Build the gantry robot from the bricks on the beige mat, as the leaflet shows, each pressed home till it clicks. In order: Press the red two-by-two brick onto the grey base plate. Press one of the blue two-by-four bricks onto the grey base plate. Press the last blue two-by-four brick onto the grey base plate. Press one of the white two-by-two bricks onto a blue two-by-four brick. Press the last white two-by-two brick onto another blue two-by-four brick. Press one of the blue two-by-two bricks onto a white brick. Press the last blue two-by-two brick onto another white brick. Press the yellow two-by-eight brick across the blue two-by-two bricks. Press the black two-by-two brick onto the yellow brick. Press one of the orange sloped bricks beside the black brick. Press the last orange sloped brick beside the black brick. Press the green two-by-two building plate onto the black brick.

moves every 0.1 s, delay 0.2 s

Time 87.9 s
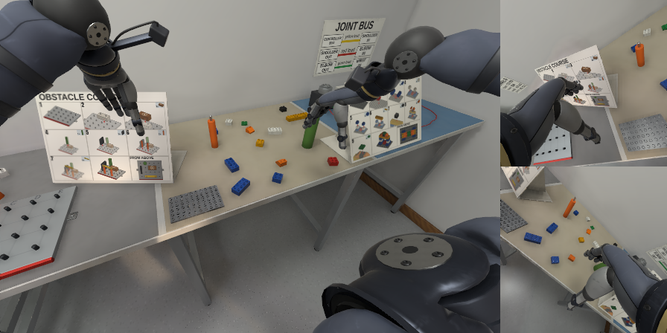C541 R549566354500600500447500584096t515488623i521606624m504606625r487607622l472604602e619520276 L434554349500600500553500415096t515512623i521394624m504394625r487393622l472396602e406538266 E468541

hold
E509500
E533499
E566499
E600498
E625497
E636497
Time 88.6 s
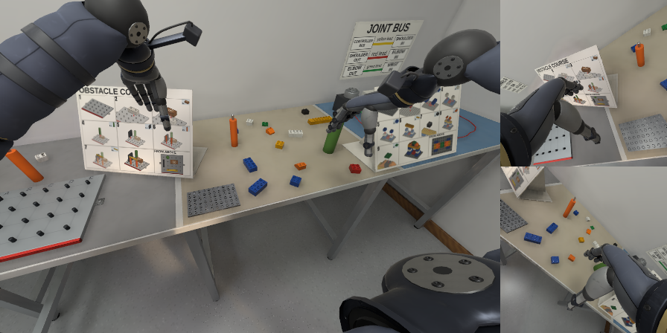C541 R569567344500600500461500592096t515488623i521606624m504606625r487607622l472604602e625520257 L455554358500600500539500408096t515512623i521394624m504394625r487393622l472396602e413538281 E477541

E633497
E615497
E584498
hold
hold
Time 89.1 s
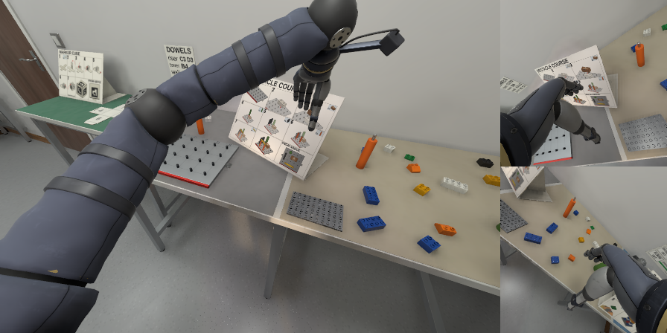C540 R628567277500600500526500596096t515488623i521606624m504606625r487607622l472604602e618520173 L547555358500600500473500404096t515512623i521394624m504394625r487393622l472396602e467538324 E515540

hold
hold
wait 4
Ri501500500r500495501
Rm501500500r500472499l501485506
Ri502500500m502500500r501440477l505454502
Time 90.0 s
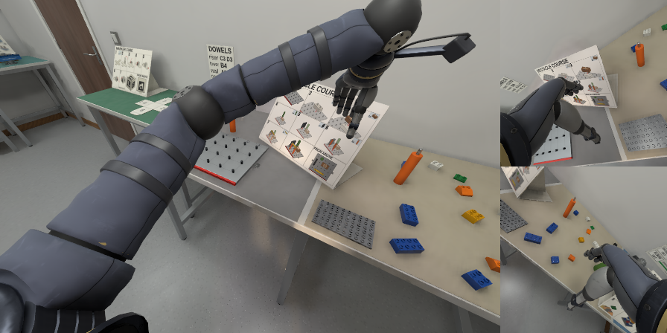C540 R633567262500600500537500593096t515488623i521606624m504606625r487607622l472604602e611520160 L562555352500600500462500407096t515512623i521394624m504394625r487393622l472396602e478538327 E522540

Rm502500500r502441452l507437477
Rr505466447l506453454
Rr503492468l504481457
Rr500500488l500499479
Rr500501497l501500496
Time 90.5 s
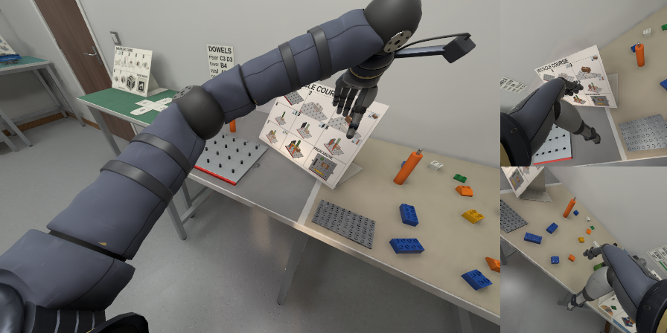C540 R633567262500600500537500593096t515488623i523605624m506606625r490540578l478539583e611520160 L562555352500600500462500407096t515512623i521394624m504394625r487393622l472396602e478538327 E522540

Rl501501498
Rl501500498 Li501500500r500505501
Lm501500500r500528499l501515506
Rl500500499 Li502500500m502500500r501560477l505546502
Lr502559452l507563478
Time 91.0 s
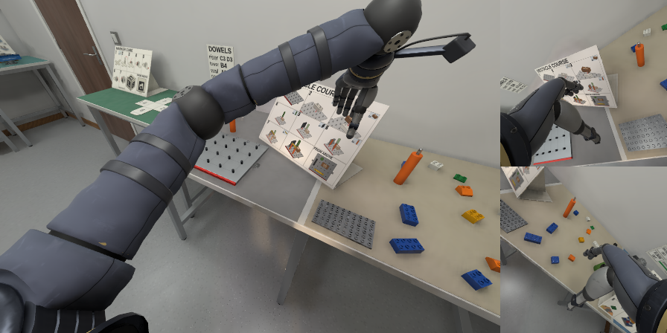C540 R633567262500600500537500593096t515488623i523606624m506606625r490540566l479539560e611520160 L562555352500600500462500407096t515512623i522394624m504394625r488396622l472396602e478538327 E522540

Lr504534448l506547454
Lr502508467l504519457
Ll500500479
Ll500498495
R502501500500501500500t500506501i501490501m500493500 Ll501500498
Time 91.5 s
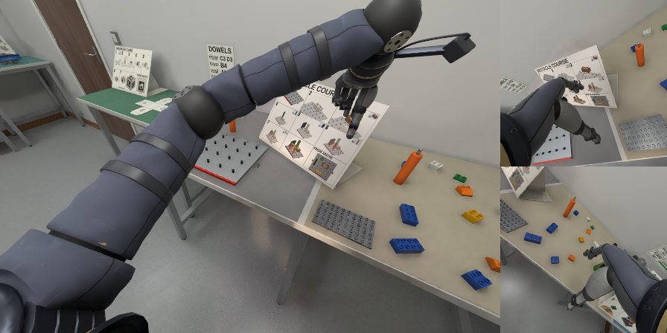C540 R633567262500600500537500593096t515488623i523606624m506606625r490540566l479539560e611520160 L562555352500600500462500407096t515512623i523394624m506394625r490460568l479462563e478538327 E522540

R506505499500502500500t500512501i501485501m500488500 Ll501500498
R514512498500505500500t500512501i500486500m500488500
R526520497500509500500t500513500i500489500m500488500
R536528496500512500500t500512500i500488500m500488500
R543533495500514500500t500513500i500494500m500488500 L500500500
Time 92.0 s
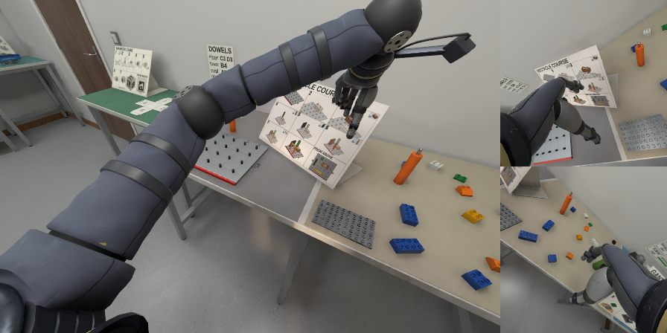C540 R638571261500600500542500591077t515500624i524590625m506594625r490540566l479539560e611520160 L562555352500600500462500407096t515512623i523394624m506394625r490460567l479461560e479538327 E522540

R547536494500516500500t500506500i500495500m500495500
R549537494500517499500t500504500i500498500m500495500
R548538494500517499500t500505500i500496500
R547537494500516499500t500501500i500499500m500498500
R545534495500515499500t500507499i500496499m500496499r500500499
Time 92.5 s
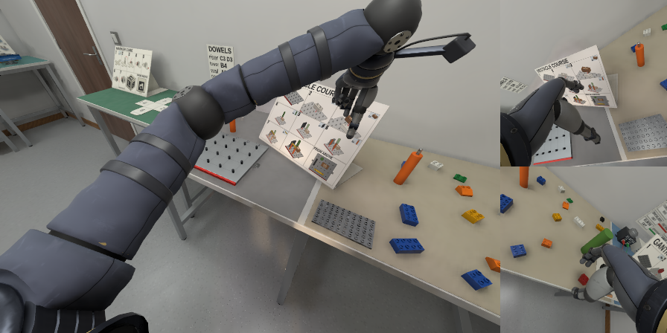C540 R661589259499600500565501576053t515513624i524580625m506581625r490540566l479539560e617522166 L562555352500600500462500407096t515512623i523394624m506394625r490460567l479461560e478538327 E522540

R539530495500513499500t500499500i500501500m500499500r499500500
R530523496500510499500
R519515498500506499500r500500501
R511507499
hold
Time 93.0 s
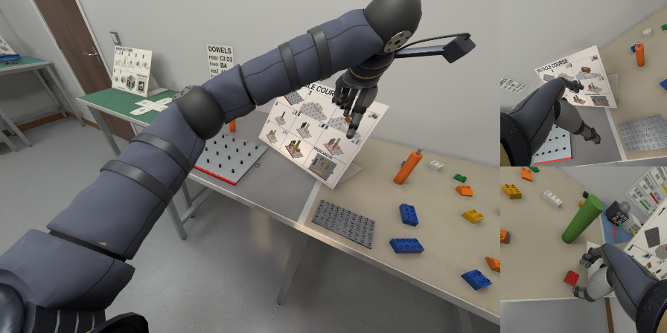C540 R681605256499600500581501559049t515515624i524579625m506579625r490540566l479539560e625531173 L562555352500600500462500407096t515512623i523394624m506394625r490460567l479461560e478538327 E522540

R501500500
hold
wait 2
R499504500
R498509500
R498516500
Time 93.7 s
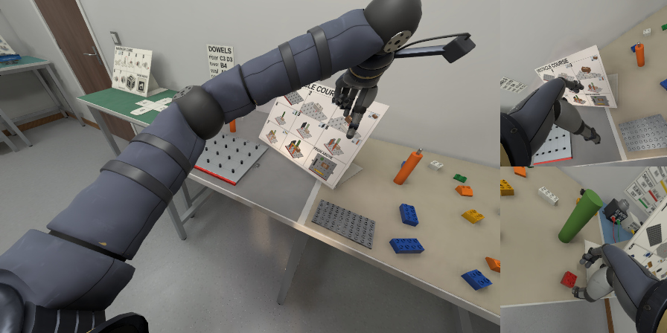C540 R683606256500600500581500558050t515514624i524580625m506579625r490540566l479539560e627533174 L562555352500600500462500407096t515512623i523394624m506394625r490460567l479461560e478538327 E522540

R498521501t500505500i500496500m500496500
R499521500t500506500i500497500m500497500r500500499
R499518500501499500500t501518497i499492499m500492498r500500497l500501498
R499512500t500504500i500497500m500497500r500500499l500501500
R499507500500500500500t500497500i500499500m501500500r500500501l500500501
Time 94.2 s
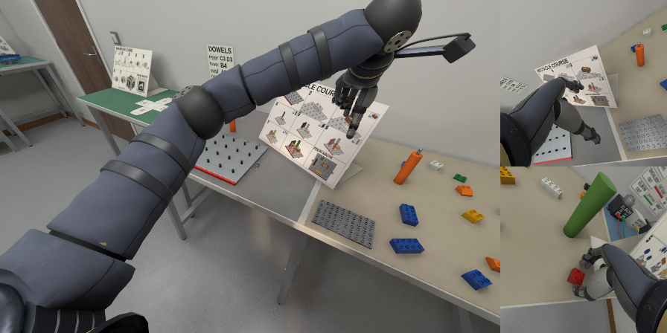C540 R682615256500600500581500558042t515519624i524577625m506576625r490540566l479539560e628536175 L562555352500600500462500407096t515512623i523394624m506394625r490460567l479461560e478538327 E522540

Rm500503501
Ri500501500
hold
Rt500505500i500496500m500495500
hold
Ri500496500m500495500
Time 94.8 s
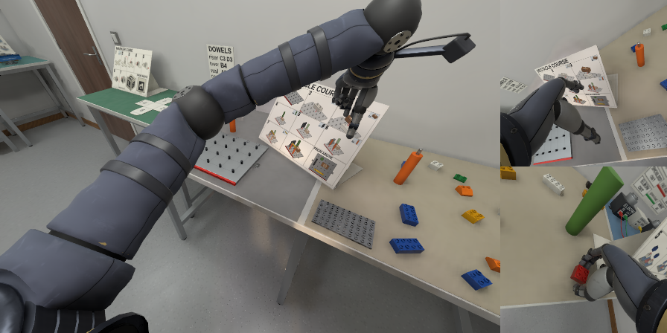C540 R682618256500600500581500559041t515519624i524574625m506575625r490540566l478539560e629537176 L562555352500600500462500407096t515512623i523394624m506394625r490460567l479461560e478538327 E522540

Rt500504500i500496500m500495500
Ri500496500m500495500
Rt500498500i500496500m500495500
R500500500t500506499m500497499l500500499
Rt502522494i499492498m500492496r500500497l501500498
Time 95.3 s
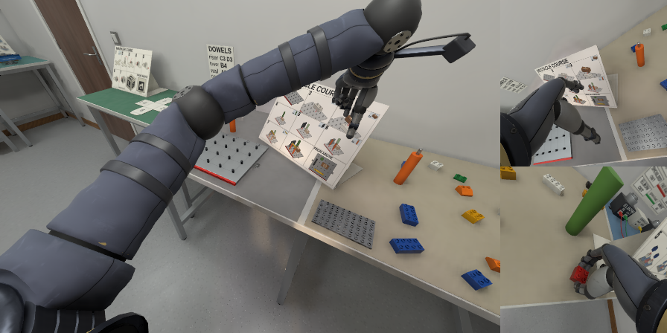C540 R682618256500600500581500559029t515524624i524569625m506568626r490540566l478539560e629537176 L562555352500600500462500407096t515512623i523394624m506394625r490460567l479461560e478538327 E522540

Rt504536487i498486495m499486493l501500497
Rt504537485i498484494m499483492r500500497
Ri498481494m499482492r500500497l501500497
Rr500500497
Rr500500497l501501498
